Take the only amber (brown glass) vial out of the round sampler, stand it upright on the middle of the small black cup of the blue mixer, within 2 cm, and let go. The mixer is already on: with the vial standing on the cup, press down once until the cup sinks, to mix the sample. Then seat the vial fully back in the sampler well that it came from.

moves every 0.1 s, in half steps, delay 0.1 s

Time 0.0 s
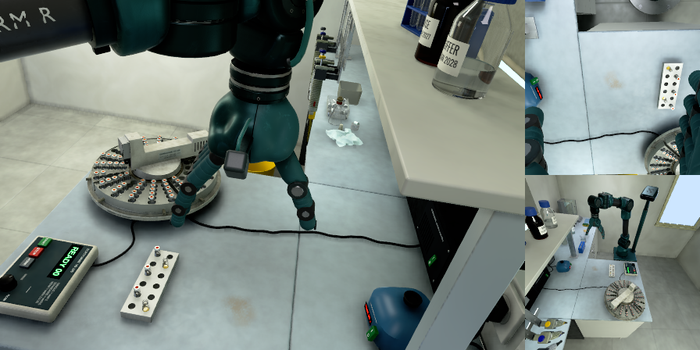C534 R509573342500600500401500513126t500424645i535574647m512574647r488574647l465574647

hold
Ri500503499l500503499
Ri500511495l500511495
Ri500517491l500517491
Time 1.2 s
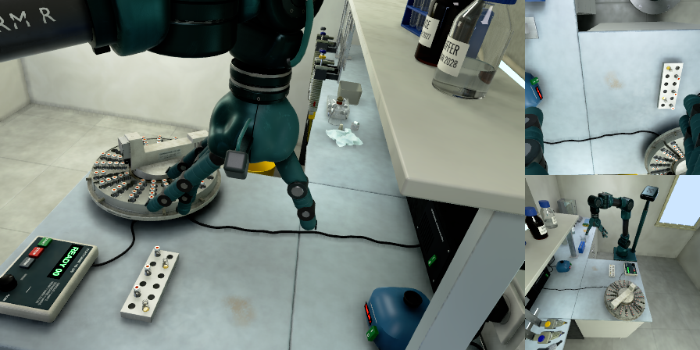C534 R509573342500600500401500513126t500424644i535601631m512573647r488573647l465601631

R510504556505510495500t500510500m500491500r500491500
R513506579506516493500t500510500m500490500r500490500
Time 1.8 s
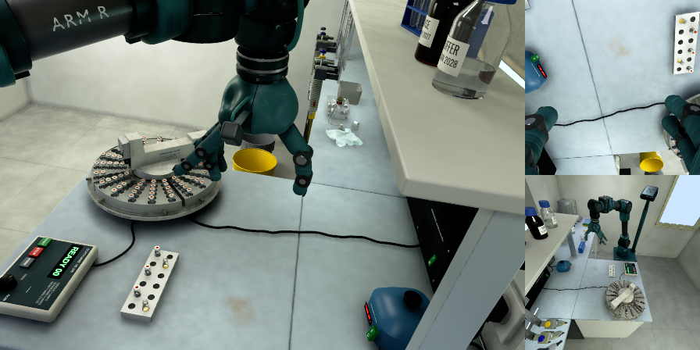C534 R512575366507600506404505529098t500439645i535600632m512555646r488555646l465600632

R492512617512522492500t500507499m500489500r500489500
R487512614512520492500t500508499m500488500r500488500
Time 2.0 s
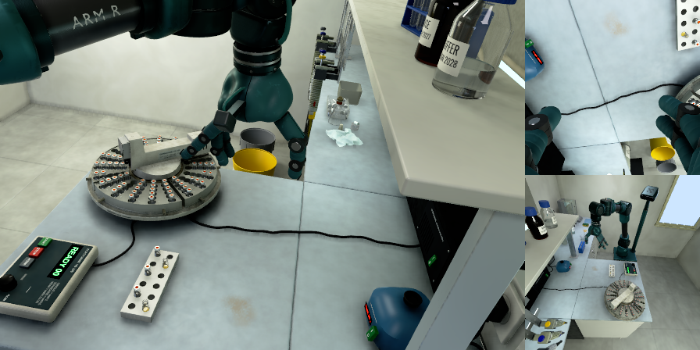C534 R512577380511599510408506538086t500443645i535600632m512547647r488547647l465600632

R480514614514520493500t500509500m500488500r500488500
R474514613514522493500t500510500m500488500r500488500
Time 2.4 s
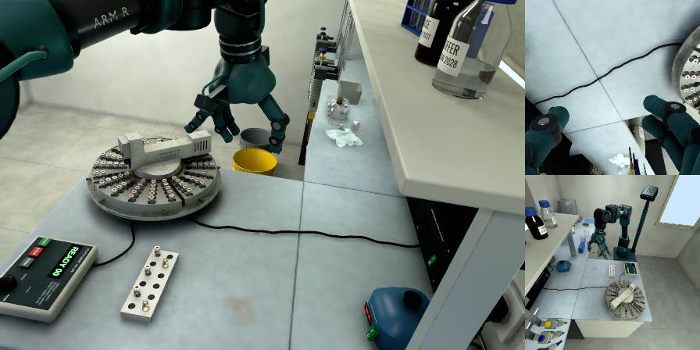C534 R508579400517597516414507551066t500450645i535600632m512535647r488535647l465600632

R457516607515520495500t500510500m500488500r500488500
R452516604515522495500t500510500m500488500r500488500
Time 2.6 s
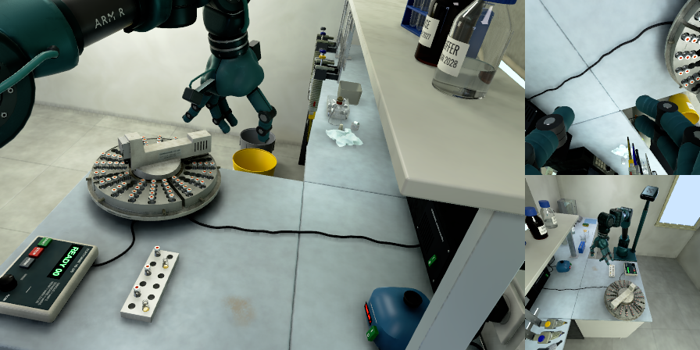C534 R503581414520596520419505559051t500457645i535600632m512526647r488526647l465600632

R446516603515522495500t500511500m500493500r500493500
R441518597515520497500t500512500m500495500r500495500
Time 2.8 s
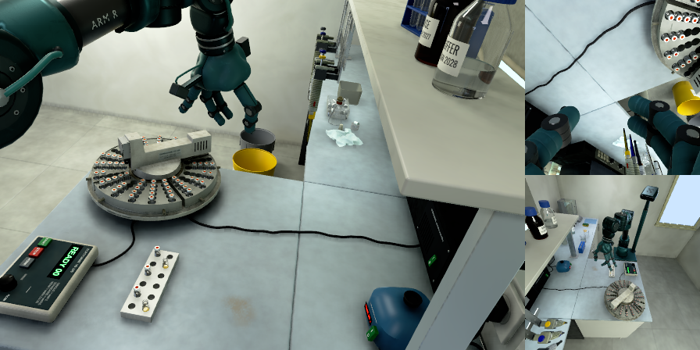C534 R499582422523595522423504564042t500460645i535600632m512521647r488521647l465600632

R435520596515520497500t500512500m500496500r500496500
R432518591515520497500t500512500
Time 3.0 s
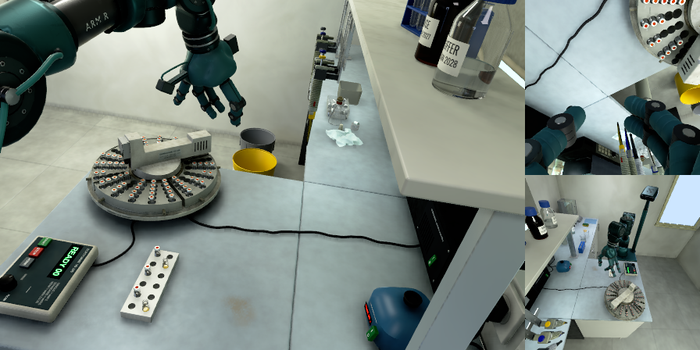C534 R491585434526593526429500570032t500468645i535600632m512518647r488518647l465600632

R424520590517520498500t500513500
R422520583517518498500t500503499m500497499r500497499
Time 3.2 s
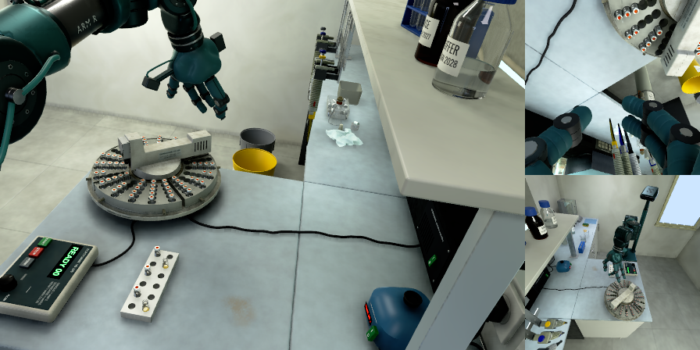C534 R486586441528592528433498574026t500472645i535600632m512516647r488516647l465600632

R419520578517518498500t500509497i500501499m500493497r500493497l500501499
R413522577516520500500t500503500i500503497m500501500r500501500l500503497
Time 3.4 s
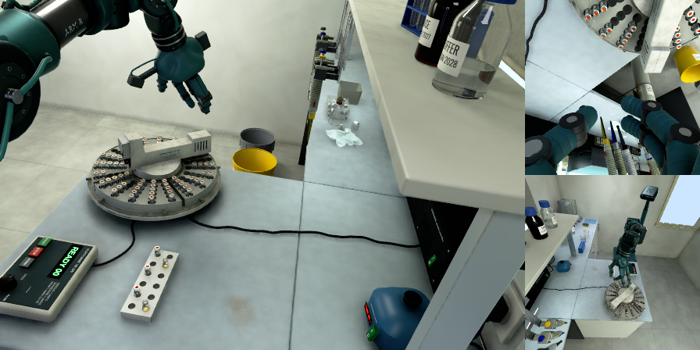C534 R476589451531589532439493579019t500477644i535600632m512514646r488514646l465600632

R408522570516520500500t500504500m500502501r500502501
R405524565516518500500t500503501
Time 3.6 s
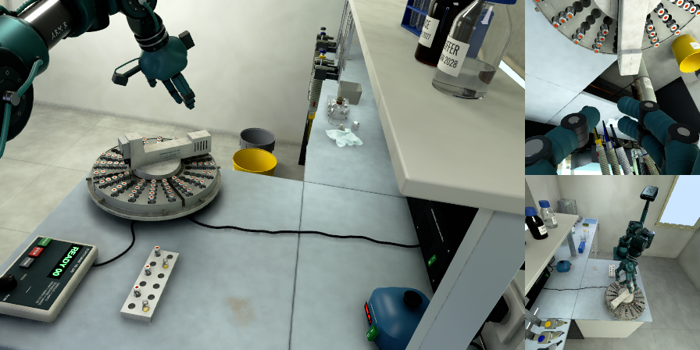C534 R469590457533588534444489582016t500479644i535599632m512513645r488513645l465599632

R402526560516518500500t500504499i500503498m500497499r500497499l500503498
R401534556516520500500t500510496i500499500m500492497r500492497l500499500
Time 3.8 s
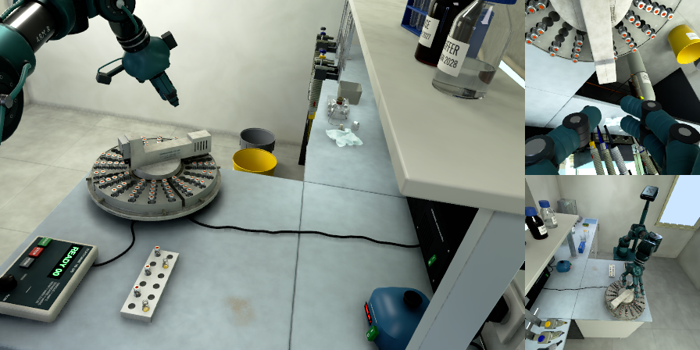C534 R457593464536585538450483585016t500481644i535600632m512515646r488515646l465600632

R403542550516520500500t500499500i500503497m500501500r500501500l500503497
R406552544516520500500t500499501
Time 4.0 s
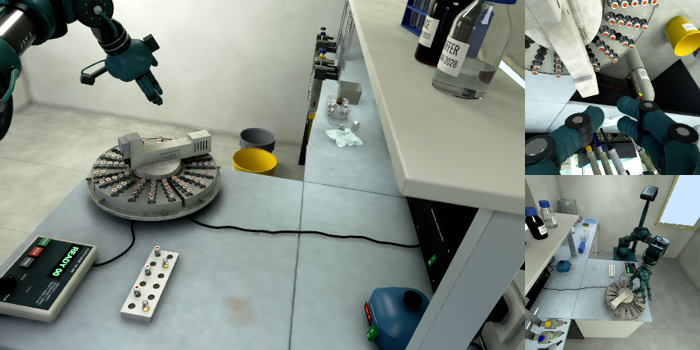C534 R447597469539583540457479588008t500484642i535599632m512511645r488511645l465599632

R415566540515520497500
R424580538515520497500
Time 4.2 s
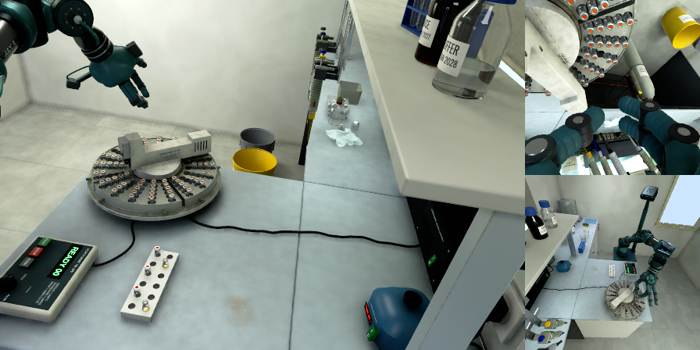C534 R440602473541581541461475589013t500482643i535602630m512514646r488514646l465602630

R439586533513518495500
R455586525512516494500
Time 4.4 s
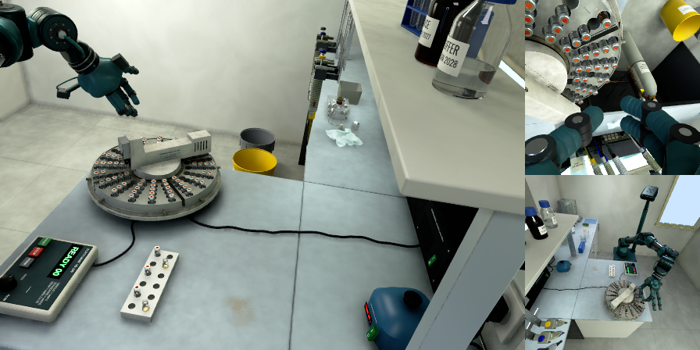C534 R433610476545579542467471590015t500482644i535602629m512515646r488515646l465602629

R471574518507512495500
R485556511505508497500
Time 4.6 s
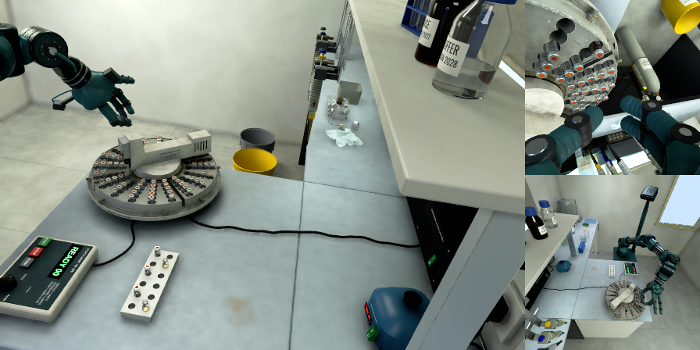C534 R429620479549576542472468591016t500481644i535602629m512515646r488515646l465602629

R495532505
R498514502
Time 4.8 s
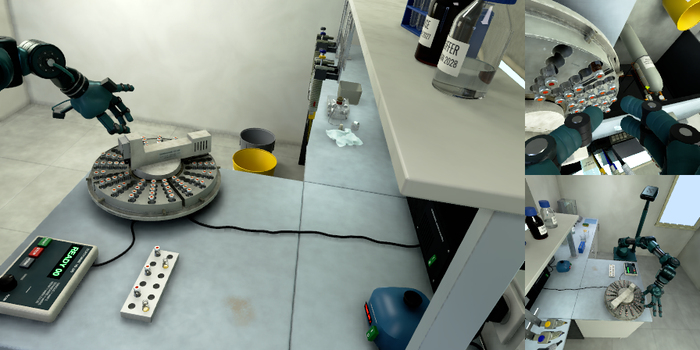C534 R428623479551575542474467591016t500481644i535602629m512515646r488515646l465602629

hold
hold
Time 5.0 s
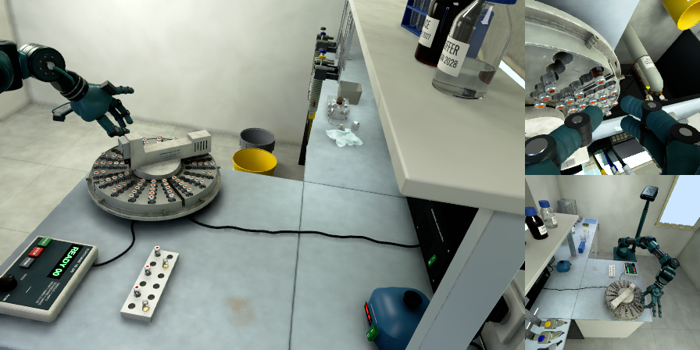C534 R428624480551575542474467591016t500481644i535602629m512515646r488515646l465602629

R500502500
R502514500
R504528501
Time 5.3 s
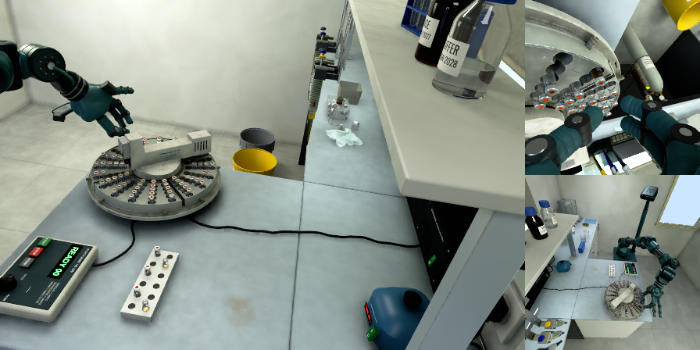C534 R428625480551575542474467591016t500481644i535602629m512515646r488515646l465602629

R504536501
R502532500
